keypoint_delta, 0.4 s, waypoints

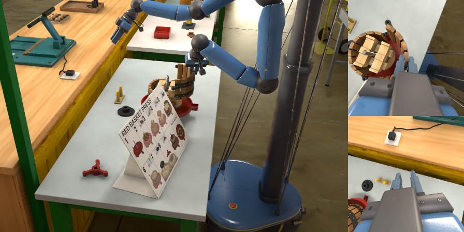R -302 735 1949, -58 80 -17, -28 0 96, 26. L 113 757 1629, -6 83 55, 100 1 9, 13. Base. Camera 1761, 2 53 85, 100 -3 0

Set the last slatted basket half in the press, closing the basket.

R500501500 L481563496497501496523502501 B500500500
